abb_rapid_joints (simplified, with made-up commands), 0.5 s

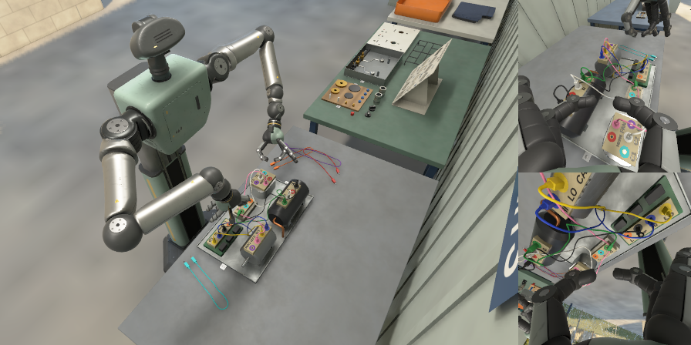R joints 82 48 -87 127 -71 2 -60, 388 -89 202, -7 36 -93, -67 -71 -22, 22, tips 0 -21 129, 23 101 131, 0 19 130, -23 103 129. L joints 29 91 -69 136 -5 9 136, 391 167 227, 39 -80 -45, -92 -38 -12, 22, tips 0 21 129, 23 -102 130, 0 -19 131, -23 -103 129. Torso joints 820. Base. Camera 905 -640 1247, -38 54 -75, 84 55 -4
T_ROB_R: MoveAbsJ [81.7,47.6,-87.2,127.4,-70.9,1.6,-60.1], v10, fine, tool0;
T_ROB_R: g_MoveTo 21.8;
T_ROB_R: Set_thumb [0.0,-20.6,129.3];
T_ROB_R: Set_index [23.0,101.0,130.7];
T_ROB_R: Set_middle [0.0,18.8,130.5];
T_ROB_R: Set_ring [-23.0,102.6,128.6];
T_ROB_L: MoveAbsJ [29.0,91.3,-68.5,136.0,-5.5,8.9,136.5], v10, fine, tool0;
T_ROB_L: g_MoveTo 21.7;
T_ROB_L: Set_thumb [0.0,20.6,129.3];
T_ROB_L: Set_index [23.0,-101.9,129.5];
T_ROB_L: Set_middle [0.0,-18.8,130.6];
T_ROB_L: Set_ring [-23.0,-103.1,128.6];
Set_torso [819.8];
Set_base [0.0,0.0,0.0];

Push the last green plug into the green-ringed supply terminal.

T_ROB_R: MoveAbsJ [70.3,38.8,-90.3,116.4,-64.6,2.0,-43.3], v300, fine, tool0;
T_ROB_R: g_MoveTo 21.5;
T_ROB_R: Set_thumb [0.0,-20.0,129.3];
T_ROB_R: Set_index [23.0,103.6,128.2];
T_ROB_R: Set_middle [0.0,18.9,130.3];
T_ROB_R: Set_ring [-23.0,103.0,128.2];
T_ROB_L: MoveAbsJ [33.9,105.1,-71.8,128.9,-2.3,19.9,149.2], v300, fine, tool0;
T_ROB_L: g_MoveTo 21.4;
T_ROB_L: Set_thumb [0.0,20.5,129.4];
T_ROB_L: Set_index [23.0,-102.2,129.2];
T_ROB_L: Set_middle [0.0,-19.0,130.7];
T_ROB_L: Set_ring [-23.0,-102.0,129.4];
